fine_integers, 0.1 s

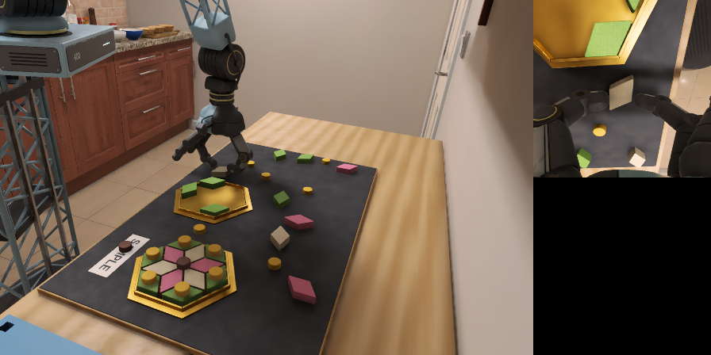R 534 -123 30, 0 0 -100, -88 48 0, 33, tips 0 -30 158, 30 124 157, 0 27 160, -30 125 157. Camera 610 -1038 478, 4 89 -46, 100 -2 5
53367,-12258,3044,-16073,26969,39,3336,0,-2972,15792,3034,12416,15694,0,2694,16042,-3034,12451,15687

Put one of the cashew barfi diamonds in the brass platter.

53312,-12344,2731,-15974,27041,35,2379,0,-2493,15793,3034,12424,15685,0,2207,16043,-3034,12482,15658
